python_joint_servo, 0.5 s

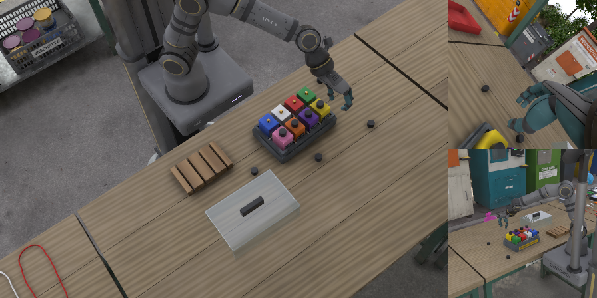R joints -38 13 1 104 -40 33 59, 469 273 138, 6 0 -100, 99 14 6, 32, tips 13 17 105, 20 61 106, 6 62 105. Torso joints 521. Base. Camera 1025 -375 1285, -47 23 -85, 57 81 -10
arm.servo_j([-0.668, 0.221, 0.025, 1.822, -0.689, 0.579, 1.034])
arm.gripper.move(0.032)
arm.move_thumb(0.013, 0.017, 0.105)
arm.move_index(0.020, 0.061, 0.106)
arm.move_middle(0.006, 0.062, 0.105)
torso.move(0.521)
base.move(0.000, 0.000, 0.000)

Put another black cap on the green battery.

arm.servo_j([-0.621, 0.648, 0.110, 1.408, -0.576, 0.534, 0.789])
arm.gripper.move(0.033)
arm.move_thumb(0.013, 0.016, 0.105)
